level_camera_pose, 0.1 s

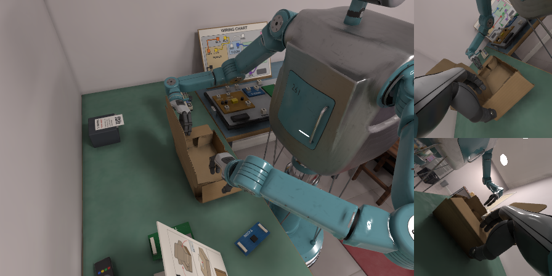R -83 658 759, 4 80 -60, 40 -57 -72, 52, tips 15 13 125, 21 80 125, 4 80 125. L 48 574 449, -18 98 12, 34 18 -92, 51, tips 15 -14 124, 21 -80 125, 4 -80 125. Base. Camera 728, 1 67 74, 100 -1 0
R479665440504580440540443428052t500500500i500500500m500500500 L512643362482598512534518408051t500500500i500500500m500500500 B500500500

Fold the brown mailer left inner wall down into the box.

R479666440503581441540445427037i500488499 L514646350472592527527534410052t500501500m500499500
